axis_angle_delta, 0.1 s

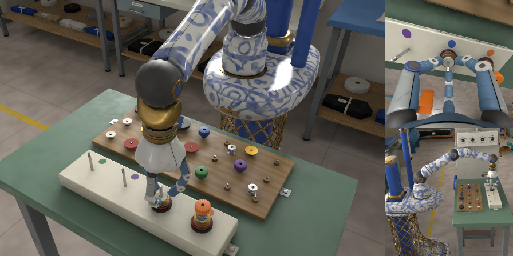R 670 89 956, 0 -1 -100, 31 95 -1, 28, tips 0 -22 147, 19 11 146, -19 11 146. Base. Camera 1065 374 1498, -69 -38 -62, -50 87 2

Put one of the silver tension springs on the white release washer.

position: 0.0 0.0 0.7; gripper: 2.9; thumb: 0.0 -0.1 0.0; index: 0.1 0.1 0.0; middle: 0.0 0.0 0.0
base: 0.0 0.0 0.0
